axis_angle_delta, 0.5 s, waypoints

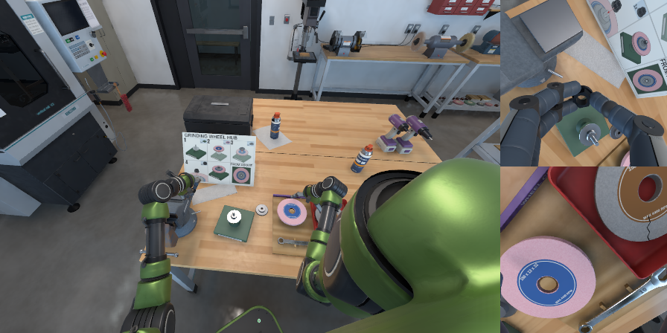R 384 -528 1001, -5 -2 -100, -95 -31 6, 126, tips 0 -96 131, 12 95 133, -12 95 133. L 642 -53 1165, 38 -19 -91, 27 -91 30, 10, tips 0 15 144, 12 -12 147, -12 -13 147. Base. Camera 104 -40 1835, 59 -33 -74, -49 -87 0

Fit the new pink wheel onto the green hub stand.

right position: 4.4 6.4 -0.1; rotation: -0.02 0.27 0.96 5.9; thumb: 0.0 0.0 0.0; index: 0.0 0.0 0.0; middle: 0.0 0.0 0.0
left position: -0.1 0.0 0.1; rotation: 0.13 0.79 0.60 0.8; gripper: 0.0; thumb: 0.0 -0.9 -0.3; index: 0.0 0.7 -0.3; middle: 0.0 0.9 -0.4
base: 0.0 0.1 0.0
